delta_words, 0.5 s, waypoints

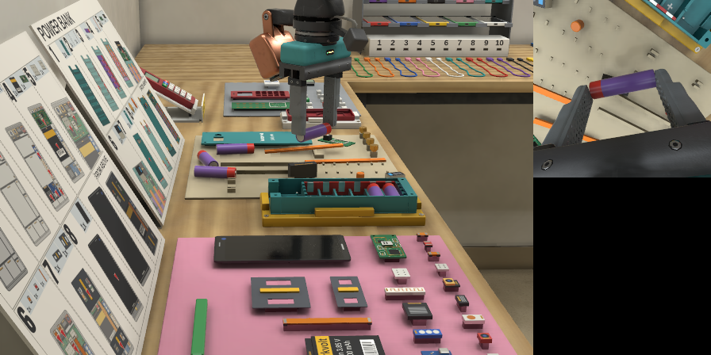R 73 285 1131, 0 100 1, -66 0 -75, 64. Camera 1208, 0 31 95, 100 -1 0

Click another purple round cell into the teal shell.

R right 55 down 28 near 102 tipnear 1 ccw 40 close 10
